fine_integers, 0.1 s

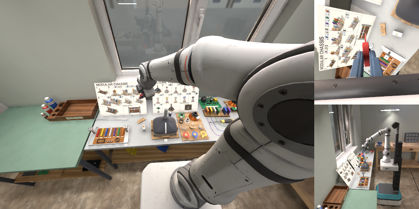R 470 197 378, 44 20 -87, -77 -40 -49, 11. Base. Camera 4 146 771, 69 -4 -72, -5 -100 0
47009,19720,37787,-22978,14021,-3940,1085,0,0,0

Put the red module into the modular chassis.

46248,26741,36007,-24247,11235,-3727,34,-1,-1,1
